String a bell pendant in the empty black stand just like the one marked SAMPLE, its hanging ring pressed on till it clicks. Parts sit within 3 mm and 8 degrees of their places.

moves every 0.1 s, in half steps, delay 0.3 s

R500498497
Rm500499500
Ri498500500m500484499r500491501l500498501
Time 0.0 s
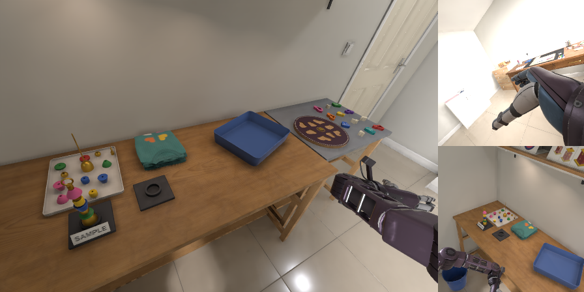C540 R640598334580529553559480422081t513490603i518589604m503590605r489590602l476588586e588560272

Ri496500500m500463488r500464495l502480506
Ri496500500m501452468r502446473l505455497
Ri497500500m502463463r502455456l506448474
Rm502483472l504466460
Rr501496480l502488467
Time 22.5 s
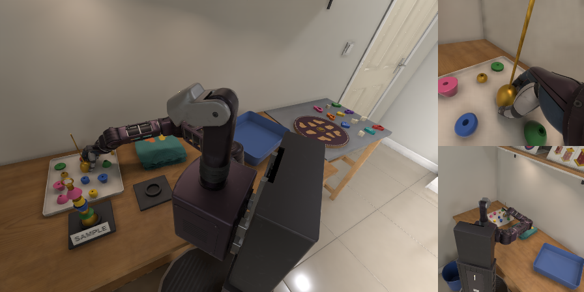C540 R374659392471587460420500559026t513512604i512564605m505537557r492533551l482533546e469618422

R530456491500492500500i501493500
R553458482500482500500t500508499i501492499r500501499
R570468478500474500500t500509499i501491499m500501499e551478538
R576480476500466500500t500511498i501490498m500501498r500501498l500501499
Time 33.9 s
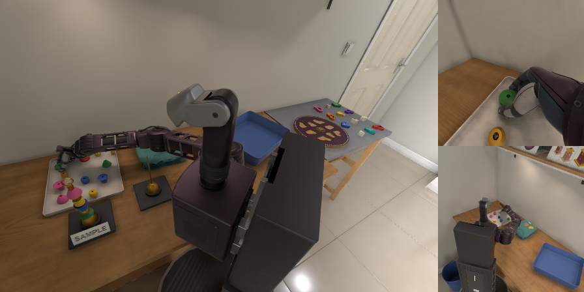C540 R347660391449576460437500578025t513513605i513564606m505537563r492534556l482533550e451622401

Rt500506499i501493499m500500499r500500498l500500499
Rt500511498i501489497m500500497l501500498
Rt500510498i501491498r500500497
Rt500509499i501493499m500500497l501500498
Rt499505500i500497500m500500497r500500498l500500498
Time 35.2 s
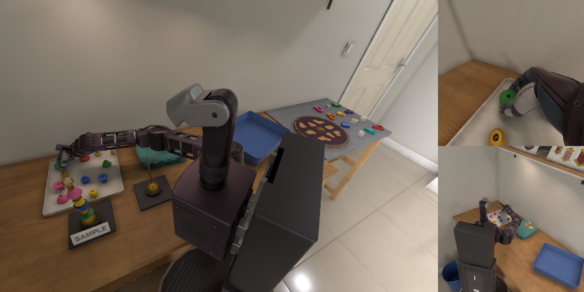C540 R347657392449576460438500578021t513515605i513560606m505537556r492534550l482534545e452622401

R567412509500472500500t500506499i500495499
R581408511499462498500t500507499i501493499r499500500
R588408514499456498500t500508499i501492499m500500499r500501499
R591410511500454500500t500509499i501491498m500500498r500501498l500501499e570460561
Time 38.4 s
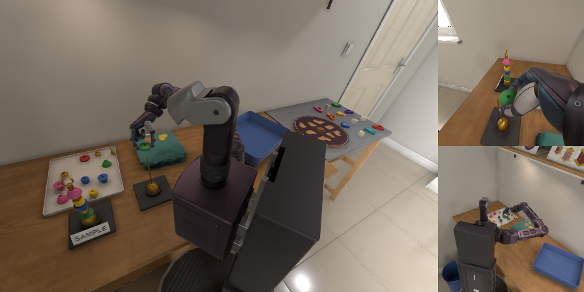C540 R446609374526576440408500460022t513514605i512560605m505537556r492535550l482534546e508607439

R505500489
R504500488
R505500487
R505500487
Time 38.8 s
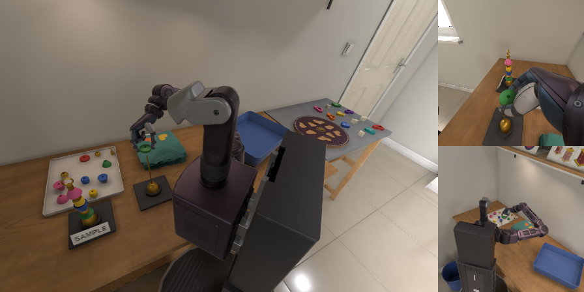C540 R447609372526576440408500460022t513514605i512560605m505537556r492535550l482534546e508607439

R504500488
R504500488
R505502489
R503504490
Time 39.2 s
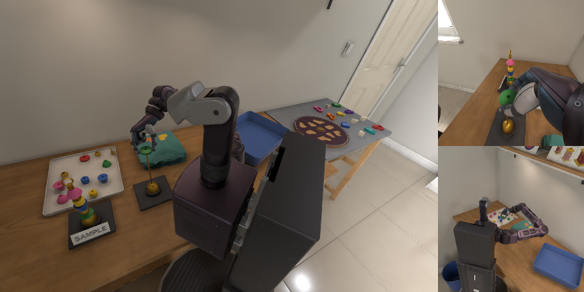C540 R448609369526576440408500460022t513514605i512560605m505537556r492535550l482534546e507606439

R503508493
R502510496
R500510497
R499510498
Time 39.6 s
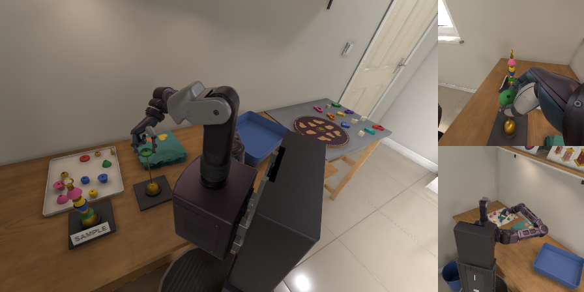C540 R449610368526576440408500460022t513514605i512560605m505537556r492535550l482534546e507607439

R499510498
R500508497
R500504497
hold
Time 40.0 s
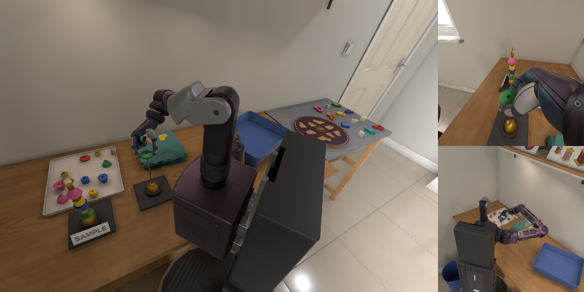C540 R449612368526576440408500460022t513514605i512560605m505537556r492535550l482534546e508607439

hold
R500512497
R500528497
R499546498
R499558498
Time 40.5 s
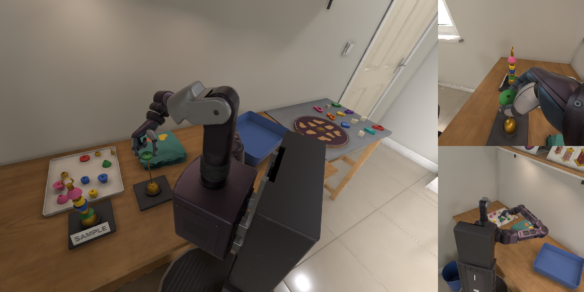C540 R449613368526576440408500460022t513514605i512560605m505537556r492535550l482534546e508608439

R500572497
R502582499
R500580500
R500574500t501507499r500500501
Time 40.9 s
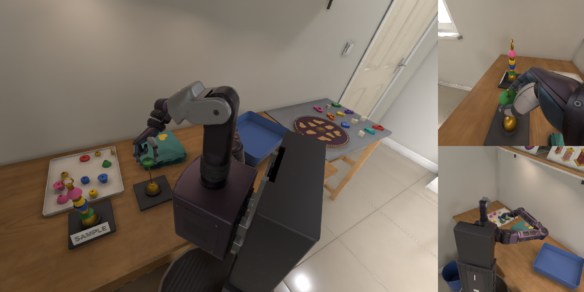C540 R448622368526576440408500460022t513514605i512560605m505537556r492535550l482534546e510612439

R499562498i501494500r499500500
R499550498t501508498i501493499m500500499r500500499l500501499e509510499
R499534498t501507499i501493499
R502520499t500505499i501494499
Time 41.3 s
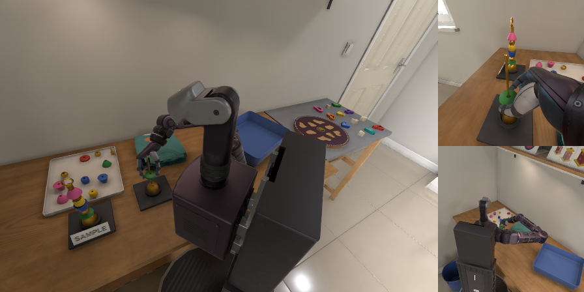C540 R449639368526576440408500460022t513514605i512560605m505537556r492535550l482534546e514618438

R500510497i501496499
Rt500504500m500500501r500500501l500499501
R499500498
hold
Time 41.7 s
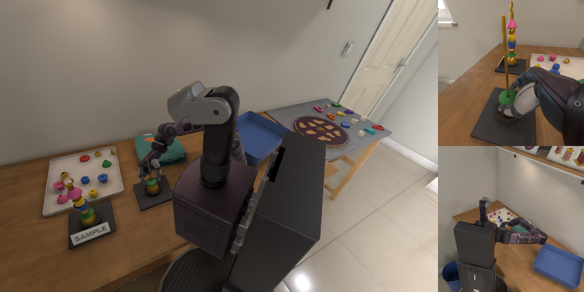C540 R449647368526576440408500460021t514515604i512560605m505537555r492535549l482535545e515620438

hold
hold
hold
R500500500
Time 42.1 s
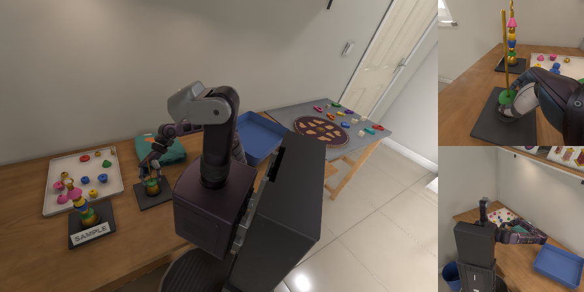C540 R449647368526576440408500460022t513514605i513560605m505537556r492535550l482534546e515620438

hold
hold
hold
Rt500502500i500498500
Rt499500500i500499500
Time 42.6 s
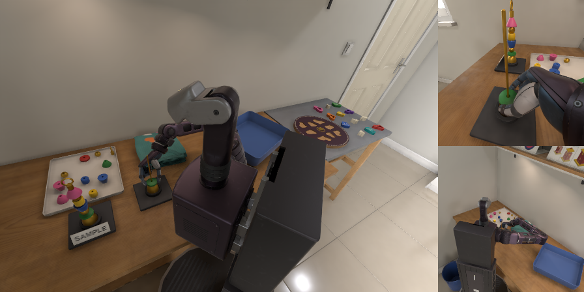C540 R449647368526576440408500460022t514514605i513561605m505537556r492535550l482534546e515620438

Rt500498500i500502500
Rt500496500i500504500
Rt500494500i500507500m500500502r500500501l500500501
Rt500497500m500500504r500499502l500499502
Rt499499500m500500505r500499504l500499503
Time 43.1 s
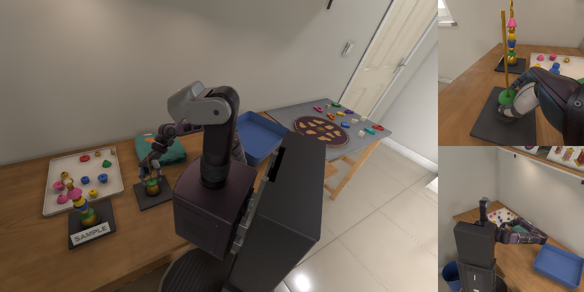C540 R449647368526576440408500460024t514513605i513562605m505537556r492535550l482534546e515620438

Rr500499504l500499503
Rm500500502
Rm500500501
R498498504m500500501l501500501
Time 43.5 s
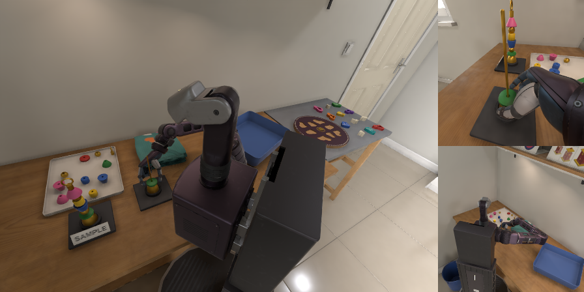C540 R449647368526576440408500460030t513509605i513568605m505537560r492534553l482533548e515620438

R492492513
R482484523
R469478532500502500500
R453474533502510499500
R436470531503520500500
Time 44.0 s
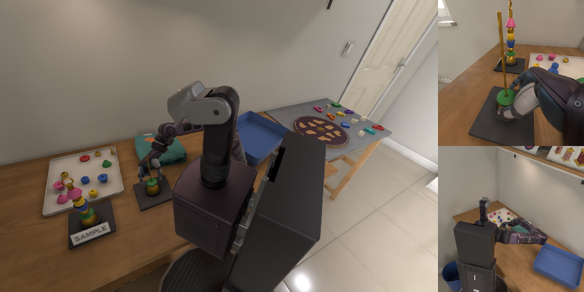C540 R448647370526576440408500460030t513510605i513568605m505537562r492534555l482532550e516620438

R424468524503528500500
R422470518504532499500
R423474513504536499500
R423476508504536499500
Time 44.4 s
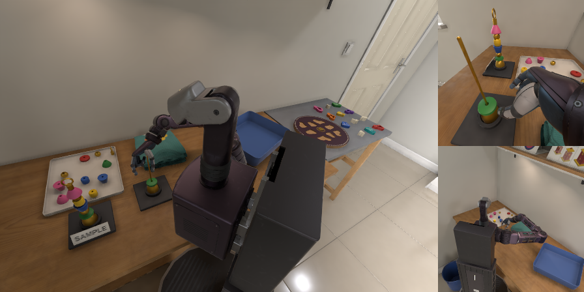C540 R438641377522576439406500467030t513510605i513568605m505537562r492534555l482532550e511619438

R423480508503536500500
R420486508504536502500e454486491
R420492508506536501500e453484489
R419498506504536499500
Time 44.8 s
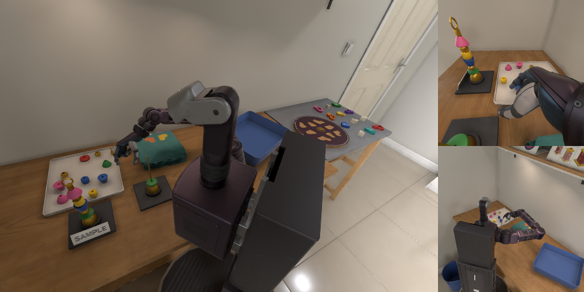C540 R421636380508578438400502490030t513510605i513568605m505537562r492534555l482532550e501617437

R419504506503538500500
R419512506504538502500
R421518507506536501500
R421524507506536501500
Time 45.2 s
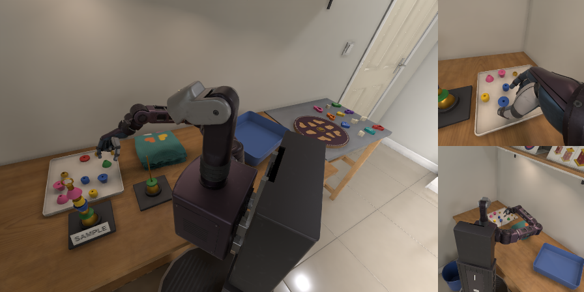C540 R404634383492579439401502516030t513510605i513568605m505537562r492534555l482532550e490614434

R421526507506538501500
R425530504504538499500
R426532503504534499500
R431532502504528502500
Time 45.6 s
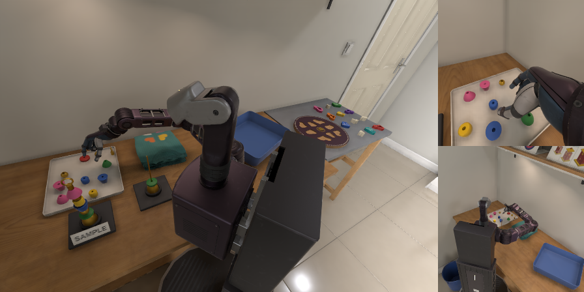C540 R386637385477581446409502541030t513510605i513568605m505537562r492534555l482532550e478615428

R443530499504522502500e460510460
R458528493503514500500e466506465
R474522491501508502500e479506478
hold
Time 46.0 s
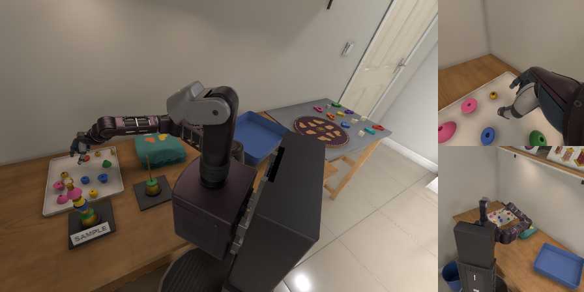C540 R370644387466582454421501561030t513510605i513568605m505537562r492534555l482532550e466618419

hold
hold
R500500497
R499502496t500505500i500495500
